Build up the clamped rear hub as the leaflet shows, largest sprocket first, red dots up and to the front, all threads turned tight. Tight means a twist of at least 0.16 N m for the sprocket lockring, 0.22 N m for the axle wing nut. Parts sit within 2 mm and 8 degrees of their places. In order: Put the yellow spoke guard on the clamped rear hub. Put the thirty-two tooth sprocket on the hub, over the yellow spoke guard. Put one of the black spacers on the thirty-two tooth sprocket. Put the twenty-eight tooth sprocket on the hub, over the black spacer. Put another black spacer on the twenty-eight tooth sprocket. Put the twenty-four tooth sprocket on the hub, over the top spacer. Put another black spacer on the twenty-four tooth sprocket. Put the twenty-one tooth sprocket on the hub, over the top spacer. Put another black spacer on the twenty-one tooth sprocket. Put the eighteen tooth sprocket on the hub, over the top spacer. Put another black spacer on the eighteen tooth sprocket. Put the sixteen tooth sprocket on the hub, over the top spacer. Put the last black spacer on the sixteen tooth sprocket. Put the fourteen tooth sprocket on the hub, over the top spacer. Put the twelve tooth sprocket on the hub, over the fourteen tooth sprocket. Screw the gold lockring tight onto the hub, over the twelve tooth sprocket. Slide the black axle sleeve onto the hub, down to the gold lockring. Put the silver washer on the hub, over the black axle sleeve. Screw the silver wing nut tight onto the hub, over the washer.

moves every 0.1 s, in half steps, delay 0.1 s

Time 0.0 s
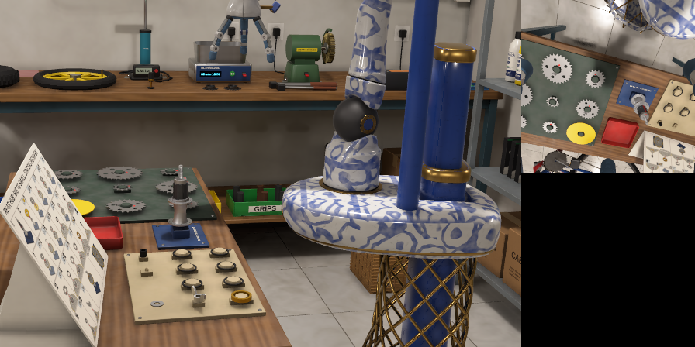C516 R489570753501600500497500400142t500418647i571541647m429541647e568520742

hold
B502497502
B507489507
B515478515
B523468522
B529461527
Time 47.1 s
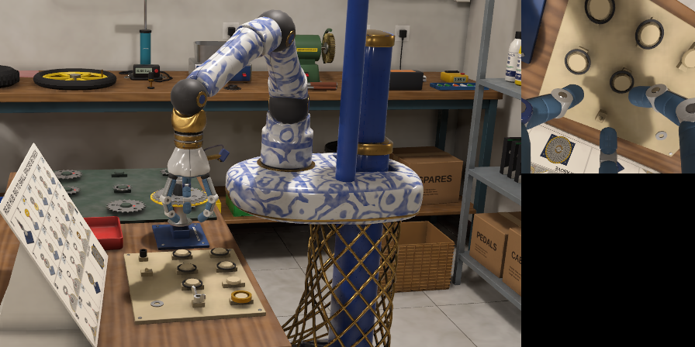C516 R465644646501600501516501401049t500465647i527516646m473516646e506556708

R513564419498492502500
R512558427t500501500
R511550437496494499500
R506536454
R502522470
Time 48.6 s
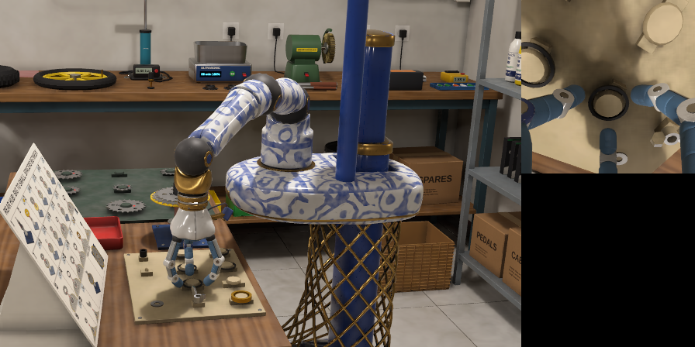C516 R469666624500600500522500402050t500467647i528516647m472516647e501584696

hold
hold
hold
Rt500505500i495497500m505497500
Rt500510500
Rt500505500i495497500m505497500
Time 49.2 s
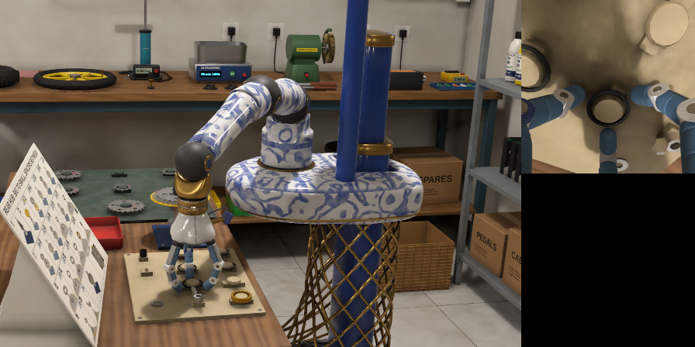C516 R469667624500600500522500402045t500470647i526515647m474515647e501585696

Rt500505500i495497500m505497500
Rt500502499i496497498m504498498
Rm503498498
R500496500i497498498
R500490500
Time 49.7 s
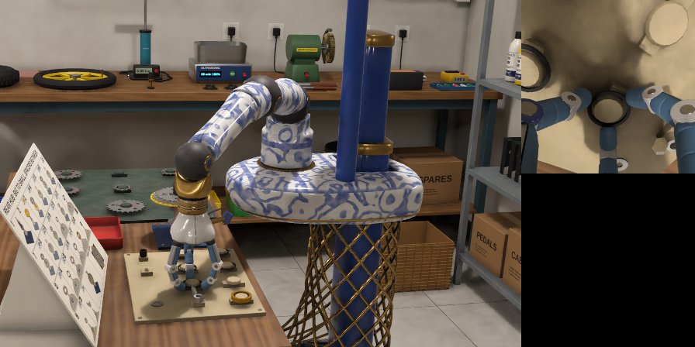C516 R469667624500600500522500402038t500474647i524514647m476514647e501585696

R500480502
R499470506e510480501
R497458518500502500500
R495448538500504500500
R490440557500506500500
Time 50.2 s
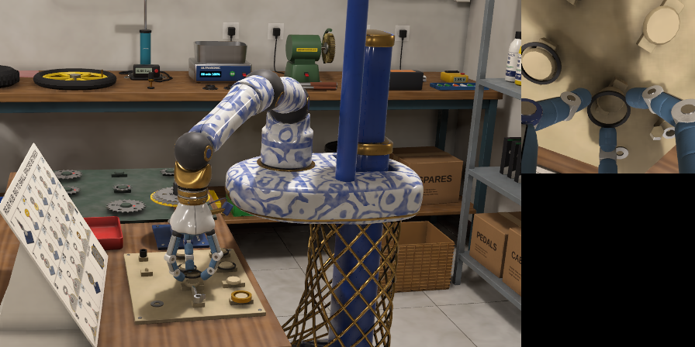C516 R468660626500600500521500402038t500474647i524514646m476514646e503575698

R487434575502508500500
R486434583502508500500
R485432589502508500500
R485432591502508500500
R485432593502508500500
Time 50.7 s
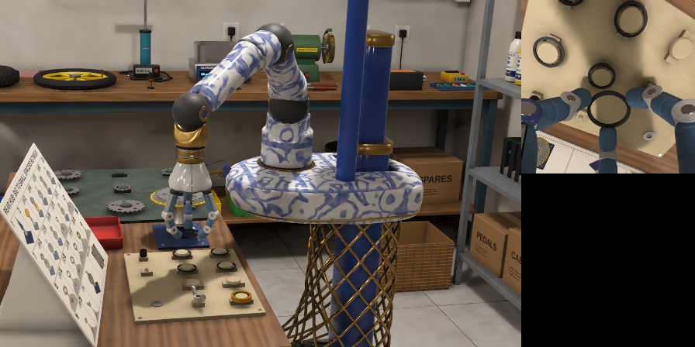C516 R465643646500600499514499401038t500474647i524514646m476514646e508549712

R485434593504508501500e515434563
R485434593504508499500e515440563
R483440595502508498500e511444566
R480450600502508500500e508448572
R481462606502510500500e506454574
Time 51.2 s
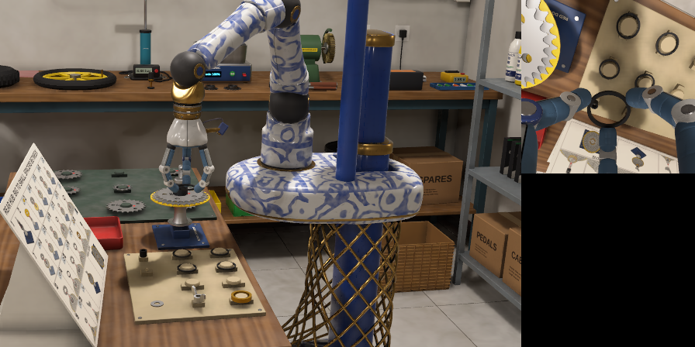C516 R461627671500600499506499400038t500474647i524514646m476514646e511533731

R481472606504508501500
R482484600504508501500
R484494589502506500500
R487510565502506500500i498498499
R492530543502506498500
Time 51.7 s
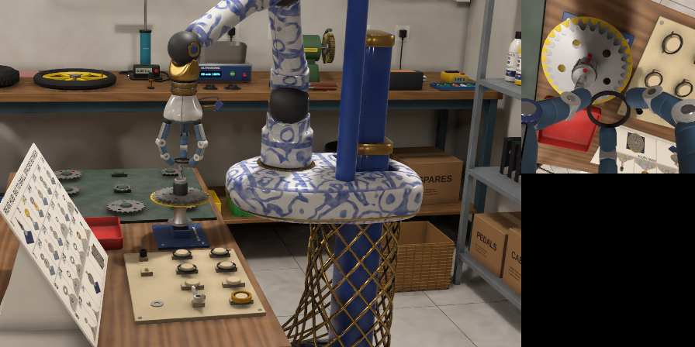C516 R457622696500600499500499400038t500474647i524514646m476514646e511525747

R495542523502506500500
R497540510502504500500
R500530502
hold
hold
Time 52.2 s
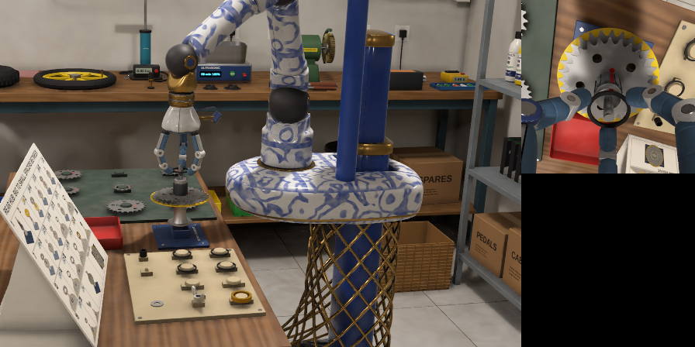C516 R456631700500600500496500400038t500473647i524513646m476514646e510526744

hold
R500506500
R500512500
R500514502
R500514502
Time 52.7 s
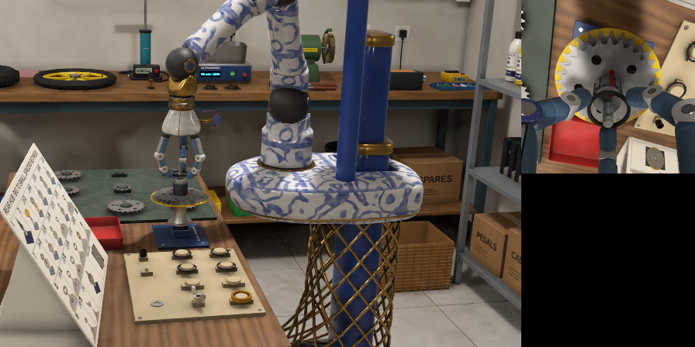C516 R456633700500600500496500400038t500473647i524513646m476514646e510526743

R500514500
R500514500
R500516500
R500520500
R500522500
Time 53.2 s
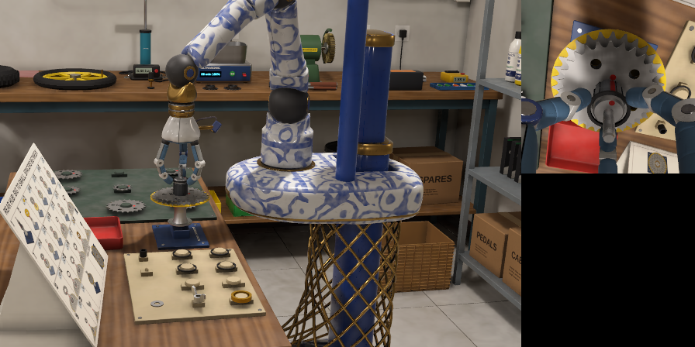C516 R456636701500600500496500400038t500473647i524513646m476514646e509527741

R500522500e500508484
R500520500
R500518500i498499500m501499500
Rt500501500i499500500
R502504502t500499500i501500500m499500500
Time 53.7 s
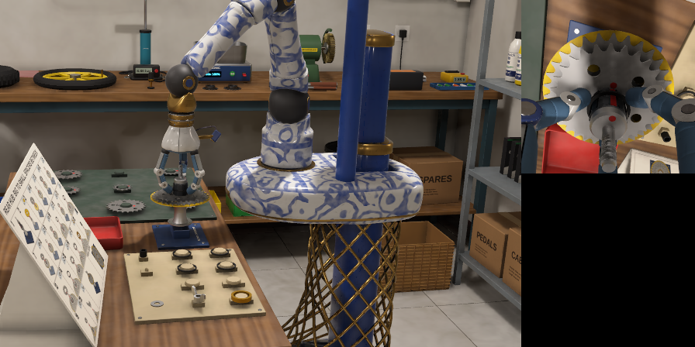C516 R456642701500600500496500400039t500473647i524514647m476514646e508529738

Rt500498500i501500500m499501500
R500500500t500498500i502501500m498501500
Rt500497500i503501500m498501500
Rt500495500i504503500m497502500
hold
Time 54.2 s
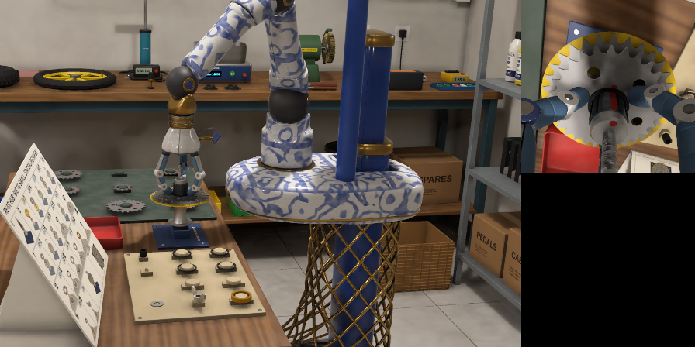C516 R456642701500600500496500400044t500470647i526515647m474515647e508529738

hold
Rm499501500
hold
hold
R500476500t500495500i505503500m495503500
R500452500500502500500t500489500i510506500m490506500
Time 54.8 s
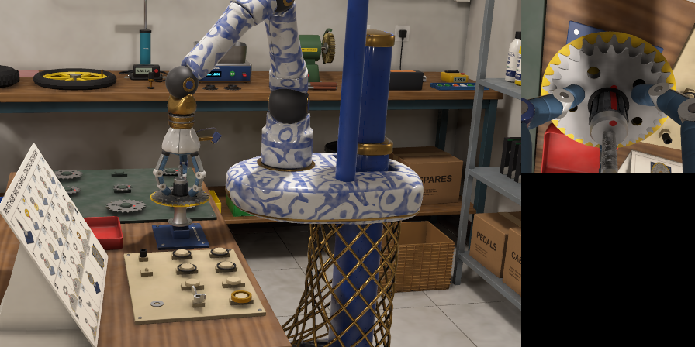C516 R456641700500600500496500400053t500466647i530517647m471517647e508529739

R500432502500504500500t500485500i514508500m486508500
R500426502500506500500t500483500i515509500m485509500
R493432509500506500500t500482500i516509500m484509500
R483444518502506500500t500487500m488507500
R469466532502506500500
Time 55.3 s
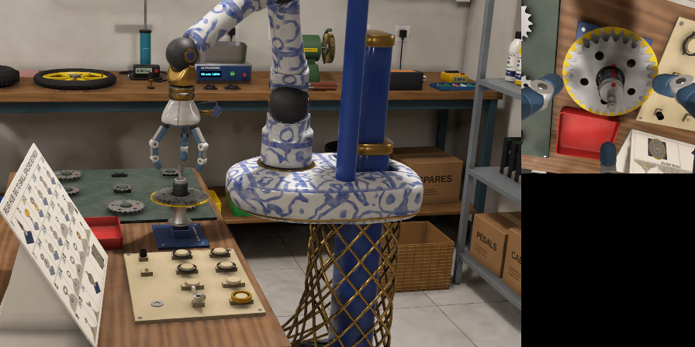C516 R454624702499600500491500400101t500441647i551529647m450529647e511524748

R457486544500506498500
R444496557500506498500
R432502567500506500500e480506495
R429512573500508500500
R431526571502508500500
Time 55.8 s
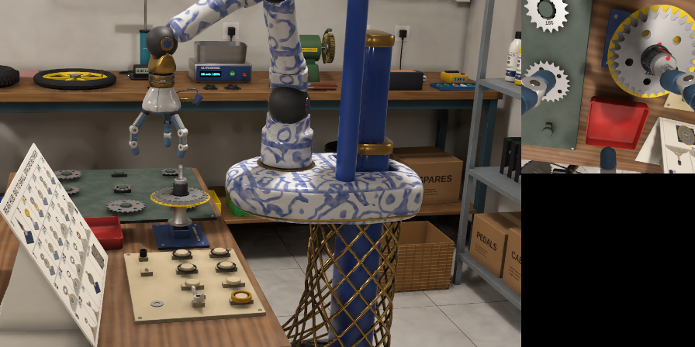C516 R440623717501600499486499401107t500439647i553530647m447531647e506525749

R434544567502508502500
R441562558500508502500
R453578550500510502500
R460588541500510500500
R465592535500508500500
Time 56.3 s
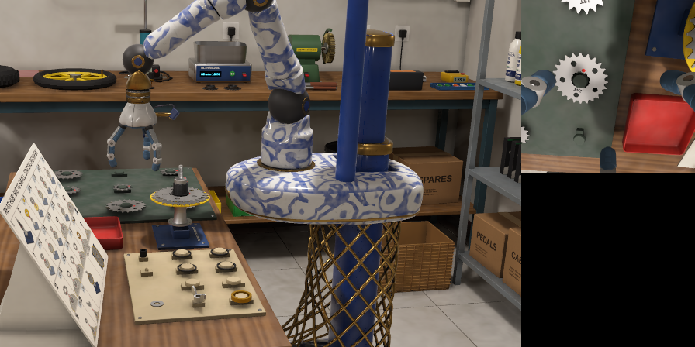C516 R425640732501600500478500403107t500439647i553530647m447531647e492532742

R467592532500506502500e441542472
R474582529500506502500
R479568523500506502500
R483552518500504502500
R488536512500504502500
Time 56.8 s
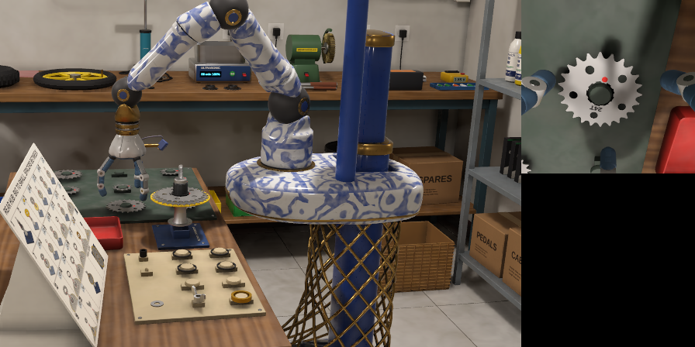C516 R418659740501600500473500404107t500439647i553530647m447531647e478542737

R495518507
R498506502
hold
hold
R500508500
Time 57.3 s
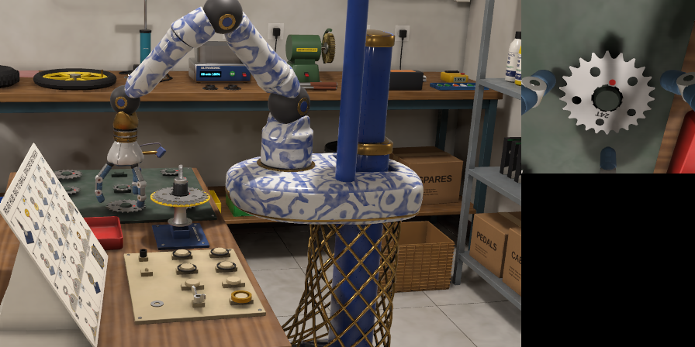C516 R418662740500600500472500404107t500439647i553530647m447531647e477543737

R500516502502500500500
R500520502
R500518500
R500516500
R500514500
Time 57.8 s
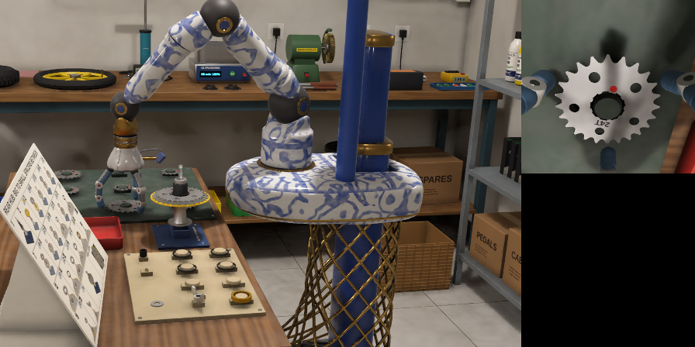C516 R418667741500600501472501404107t500439647i553530647m447531647e474545736

hold
hold
hold
R500500500t500507500i496498500m503498500
hold
Rm503498500
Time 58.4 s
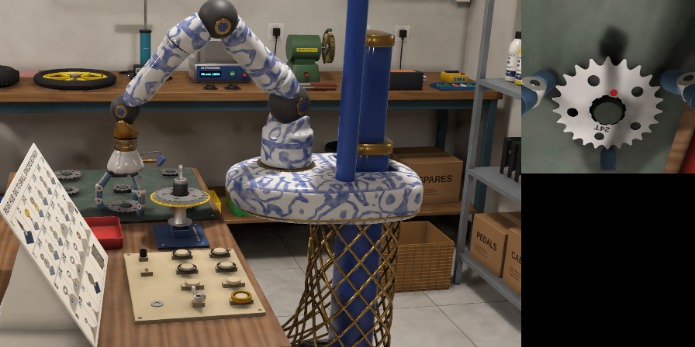C516 R418668741500600501472501404102t500442647i551530647m448530647e474546736

Rt500497500i496498500m504498500
Rm504498500
Rt500497500i499500500m500500499
Rt500503500i496498500m504498500
hold
Rt500505500i495497500m505497500
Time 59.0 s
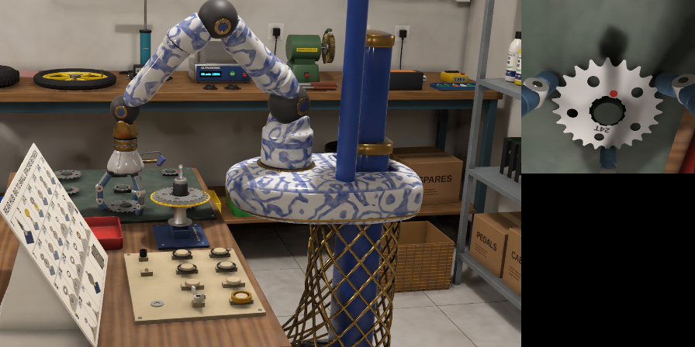C516 R418668740500600501472501404095t500444647i547527647m452528647e474546736

Ri495497500
R502496500
R502488500
R500478500
R502470500
R507456495500498500500
R514438488500496500500e542470502
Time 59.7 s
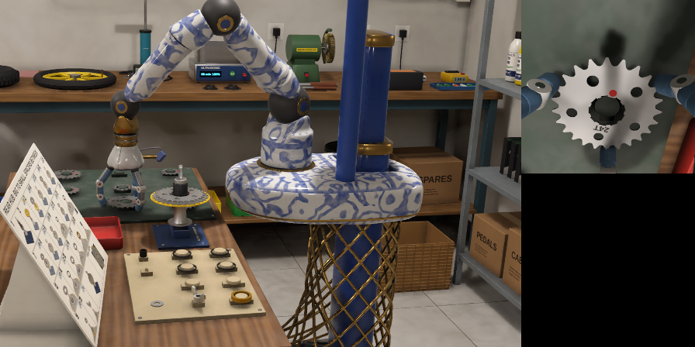C516 R418663740500600501472501404095t500444647i547527647m452527647e478542737

R521422477500492500500
R529410470500492500500
R535402465500492500500
R538402463500492498500
R543404456502490498500
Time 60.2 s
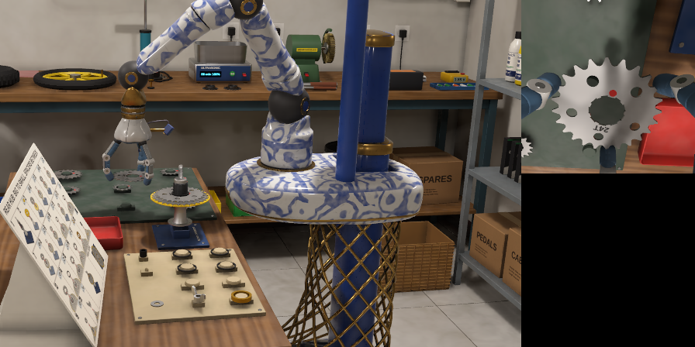C516 R425641733499600500478500402095t500444647i547527647m452527647e494531743

R550414448502490498500
R559432440500490498500
R567450429500490498500e548482517
R573470423500490498500e541488508
R576486422500492498500e532494502
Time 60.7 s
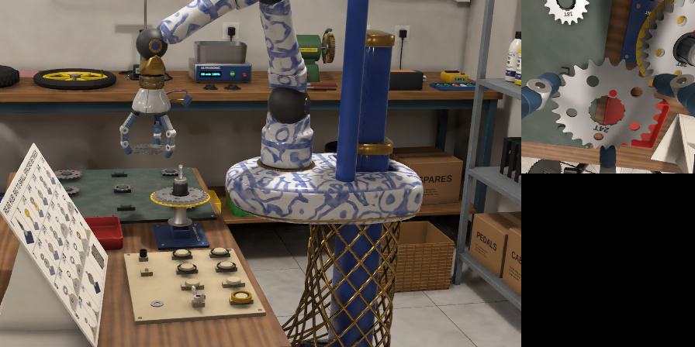C516 R440623717499600501487501401095t500444647i547527647m452527647e507525749

R569496427498492498500e525496497
R559502438498492500500
R543516454498494500500
R528534472500494498500
R514542486500496498500
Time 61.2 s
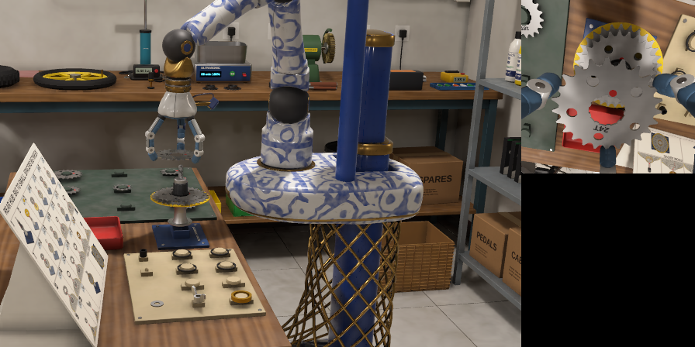C516 R455624701499600500493500400095t500444647i547527647m452527647e511525746

R505540495498496500500
R502530500
R500514500
hold
hold
